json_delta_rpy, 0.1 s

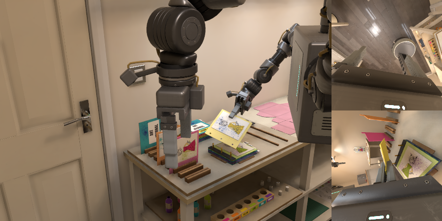R 343 -393 950, 40 81 -43, 9 -50 -86, 4. L 383 501 1247, 0 0 -100, 0 -100 0, 110. Base. Camera 258 1029 1521, 25 -90 -35, -97 -25 -4

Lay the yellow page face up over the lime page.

{"right": {"position": {"x": -5.6, "y": 0.8, "z": -7.2}, "rotation": {"roll": 3.2, "pitch": 0.1, "yaw": -2.5}, "grip": 0.00}}
